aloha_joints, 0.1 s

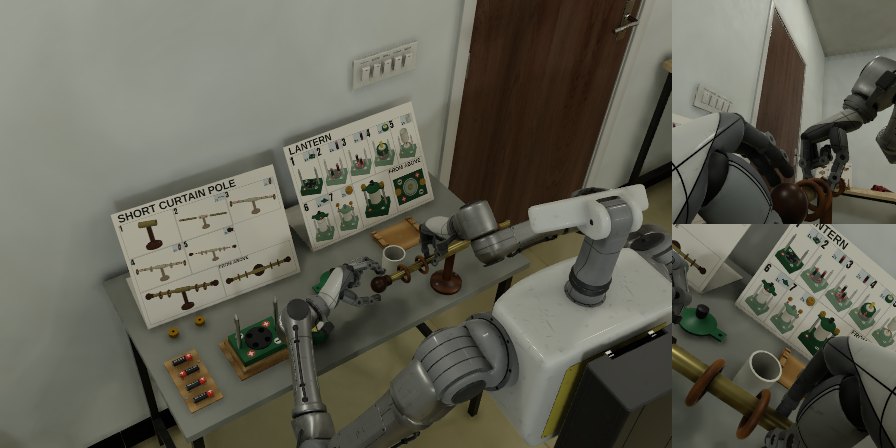R joints 54 37 -69 131 27 -98 86, 536 -40 134, 0 0 -100, 100 10 0, 4, tips 16 36 134, 17 64 135, 7 49 67, -11 46 60. L joints 9 31 -6 107 120 -58 -32, 519 124 132, -16 -91 -37, -62 39 -68, 46, tips 13 -20 134, 26 -82 136, 7 -82 135, -11 -44 70. Torso joints 715. Base. Camera -489 763 1441, 65 -34 -68, -45 -89 1
[0.151, 0.549, -0.109, 1.868, 2.088, -1.010, -0.562, 0.44, 0.013, -0.020, 0.134, 0.026, -0.082, 0.136, 0.007, -0.082, 0.135, -0.011, -0.044, 0.070, 0.936, 0.651, -1.200, 2.283, 0.463, -1.717, 1.507, 0.04, 0.016, 0.036, 0.134, 0.017, 0.064, 0.135, 0.007, 0.049, 0.067, -0.011, 0.046, 0.060, 0.715, 0.000, 0.000, 0.000]

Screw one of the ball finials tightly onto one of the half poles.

[0.172, 0.665, -0.238, 1.875, 2.089, -0.860, -0.041, 0.44, 0.013, -0.019, 0.134, 0.026, -0.082, 0.136, 0.007, -0.081, 0.135, -0.011, -0.044, 0.071, 0.934, 0.654, -1.201, 2.282, 0.462, -1.717, 1.507, 0.00, 0.024, 0.069, 0.119, 0.024, 0.034, 0.120, 0.007, 0.049, 0.068, -0.011, 0.046, 0.060, 0.717, 0.000, 0.000, 0.000]
